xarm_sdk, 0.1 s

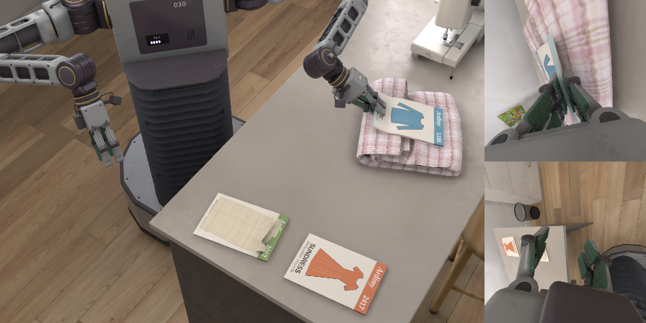R 543 -201 183, 47 16 -87, -81 -31 -50, 67. L 428 564 86, 29 71 -64, -23 -60 -77, 5. Camera 1659 25 1352, -66 7 -75, 16 99 -5
right.set_servo_cartesian([542.8, -201.5, 183.5, -149.9, -0.7, -69.7])
right.set_gripper_position(506)
left.set_servo_cartesian([427.7, 563.8, 86.2, -130.1, -0.4, -21.9])
left.set_gripper_position(40)

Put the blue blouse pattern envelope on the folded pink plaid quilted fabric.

right.set_servo_cartesian([542.7, -201.3, 183.5, -149.9, -0.7, -69.7])
left.set_servo_cartesian([427.3, 564.0, 85.5, -130.1, -0.4, -21.9])
left.set_gripper_position(215)
